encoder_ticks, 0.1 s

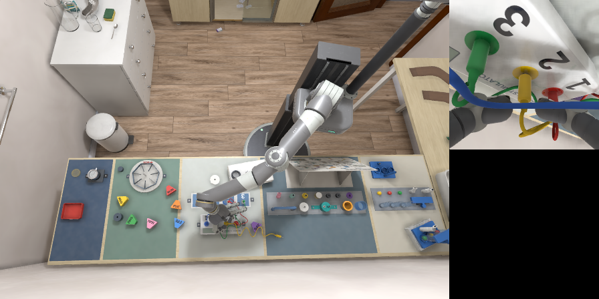R joints 23 100 -72 35 77 108 113, 705 -345 855, 30 49 -82, -86 52 0, 21, tips 0 -23 158, 30 125 157, 0 21 160, -30 125 157. Torso joints 899. Base. Camera 765 -396 2279, -33 -3 -94, -18 98 3
2312,3188,1234,2446,2921,3278,3331,21,0,-23,158,30,125,157,0,21,160,-30,125,157,899,0,0,2048

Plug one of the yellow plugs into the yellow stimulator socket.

2310,3182,1235,2455,2915,3286,3323,20,0,-24,158,30,125,157,0,20,160,-30,125,157,899,0,0,2048
